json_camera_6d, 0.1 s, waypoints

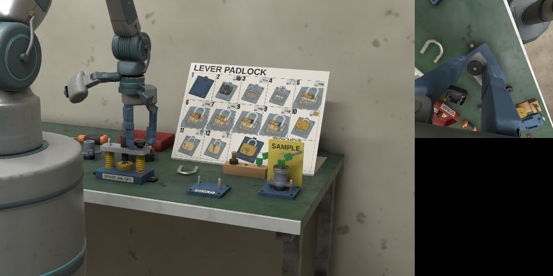R -191 13 1633, -1 97 25, -94 7 -33, 35. Base. Camera 518, 1 -97 -25
{"arm": {"position": [-0.191, 0.013, 1.633], "rotation": [0.338, 0.240, -0.910, -0.941, 0.074, -0.330], "gripper": 0.035}, "base": [0.000, 0.000, 0.000]}

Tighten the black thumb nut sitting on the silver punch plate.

{"arm": {"position": [-0.188, 0.014, 1.628], "rotation": [0.623, 0.200, -0.756, -0.782, 0.145, -0.606], "gripper": 0.035}, "base": [0.000, 0.000, 0.000]}
